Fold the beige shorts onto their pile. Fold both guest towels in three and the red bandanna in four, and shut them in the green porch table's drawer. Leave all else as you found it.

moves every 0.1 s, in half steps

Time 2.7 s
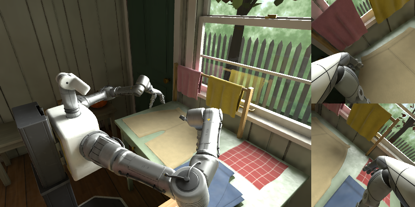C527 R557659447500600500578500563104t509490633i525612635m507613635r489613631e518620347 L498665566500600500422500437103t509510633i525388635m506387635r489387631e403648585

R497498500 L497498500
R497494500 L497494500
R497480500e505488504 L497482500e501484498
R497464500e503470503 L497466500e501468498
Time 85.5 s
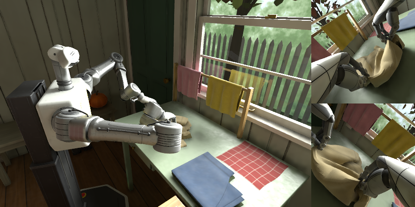C527 R513673498510599508577487563000t519551631i526563636m505561635r489556632e504608392 L489673539514599500401514503000t520441629i529435637m505453630r489448631e418594613

R455566491t503530482 L457568493500508497500t502476484e496552505
R461556491503500497500t503530482 L462558492500508497500t502476484
R471544491503500497500t503530482 L471544494500506497500t502476484
R484524494t503530482e496524502 L484522494498504499500t502476484
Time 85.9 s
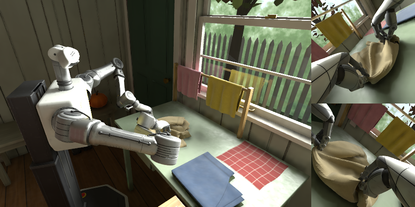C527 R506685497513599510577484562000t519551631i526563636m505561635r489556632e503621391 L482685538517599499402517507000t520441629i529435637m505453630r489448631e416604615

Rt503530482e500502500 Lt502476484
R498498499t503530482 L498498499t502476485
Rt503530482 Lt502476485
Rt503530482 Lt502476484
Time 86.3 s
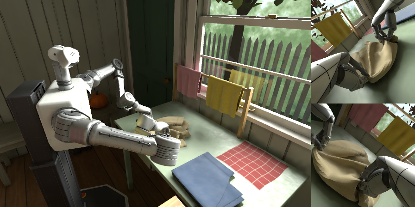C527 R505687497513599511576483562000t519551631i526563636m505561635r489556632e503621391 L481687538517599498402517509000t520441629i529435637m505453630r489448631e416605615

Rt503530482 Lt502476484
R501498496t503530482 L500498497t502476484
Rt503530482 L501498496501500498500t502476484
R501500496t503530482 Lt502476484
Rt503530482 Lt502476484
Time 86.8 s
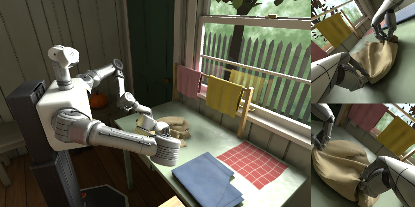C527 R505687496513599511576483562000t519551631i526563636m505561635r489556632e502621391 L481687537517598498402517509000t520441629i529435637m505453630r489448631e416605615

R497498497501500498500t503530482 Lt502476484
Rt503530482 Lt502476484
Rt503530482 Lt502477485i491530487
Rt503530482 L497496497t500489493i493522491m500496502r500497500
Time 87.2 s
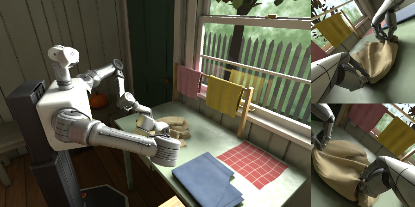C527 R505687496513598511576483562000t519551631i526563636m505561635r489556632e502622391 L481687537517598499402517509000t520441629i529434637m505453630r489448631e416605615

Rt503530482 Lt498506502i495513496m501491504r500494500
Rt503530482 L498494499t496519505i496503498m501487505r500492500
Rt503530482 L500494497i495506498m501491504
Rt503530482 L500492497t496519504i497503497m501491502r500494500
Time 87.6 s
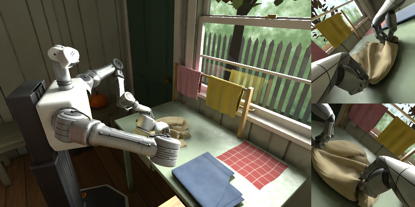C527 R505687496513598511576483562000t519551631i526563636m505561635r489556632e502622391 L481686537517598498402518509000t518453633i526437636m506443634r489441631e416605615

Rt503530482 L498492499t499508502i498502499m500496501r500497500
Rt503530482 L498492499t499504500i499496499m500493500r500495500
Rt503530482 L500490500500498500500t500500499i500497500m500495501r500497500
Rt503530482 L504478501500494503500t500502500i500494500m500492501r500495500e519460493
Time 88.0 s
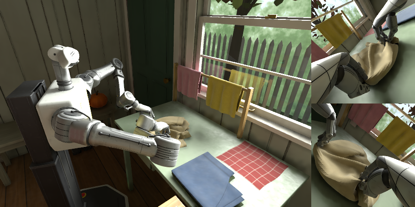C527 R505687496513598511576483562000t519551631i526563636m505561635r489556632e502622391 L481685537517598498402517508013t516465634i524436635m506435635r489435631e416604615

Rt503530482 L508468499501492506500t500501500i500497500m500496501r500499500e546414476
Rt503530482 L516456500499490507500t499503500i500494500m500494500r500496500e560372456
Rt503530482 L519446505501490508500i501495500m500495500e550358446
Rt503530482 L522444511501488508500t499504499i501495500m500498499r500496500e530378452
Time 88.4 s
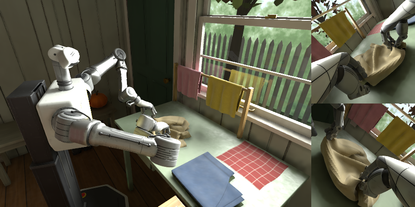C527 R505687496513598511576483562000t519551631i526563636m505561635r489556632e502622391 L484676538513599499401513502023t516467634i524429635m506427636r489431631e425580608

R498498499t503530482 L525450511501486508500t500502500i501496500m500501500e511422468
Rt503530482 L538466511501484508500t499504500i500497500m500499500r500496500e514466477
Rt503530482 L556486508501482508500i500499500e528500485
Rt503530482 L576498506501478508500t499505500i500498501m500496500r500495500e543520486
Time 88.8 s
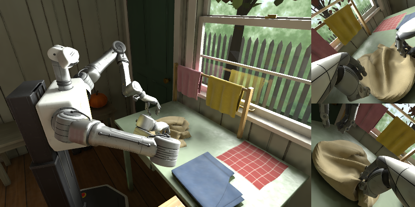C527 R505686496514598511576483562000t519551631i526563636m505561635r489556632e502622391 L493669541507600500401507490029t515471634i525425635m506426635r489426631e428571603

Rt503530482 L587502505498476509500i500499501r500497500e553518474
Rt503530482 L596502504498476506500t499504500i500498500m500497500r500497500e562502460
Rt503530482 L601500504499478504500t500501500i500500499m500499500r500499500
Rt503530482 L605502502499478507500t500502500i500498500m500498500r500497500
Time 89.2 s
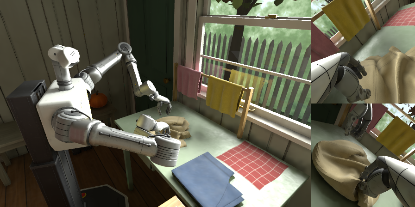C527 R505687496513598511576483562000t519551631i526563636m505561635r489556632e502622391 L513670542500600498404500473036t514476634i525423635m506423636r489423631e441572596

Rt503530482 L607504503499476507500t500500499i500500501m500500499r500499500e572498435
Rt503530482 L604504503498476506500t499503500i500497500m500497500r500497500e569502433
Rt503530482 L597502503499478504500t500501500i500500499m500499500r500501500e564510433
Rt503530482 L588504503501478506500t499503500i500497499m500497500r500497500
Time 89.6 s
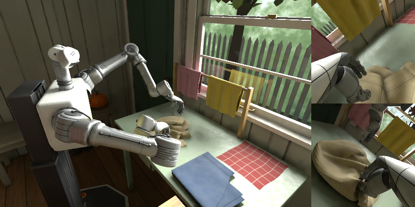C527 R505687496513598511576483562000t519551631i526563636m505561635r489556632e502622391 L535672543494600495410493457040t514477634i525421635m506421635r489420631e454572582

Rt503530482 L578504503501476506500i500497500m500498500r500498500
Rt503530482 L560510503499480504500
Rt503530482 L540520502499488502500
Rt503530482 L526528503500492500500
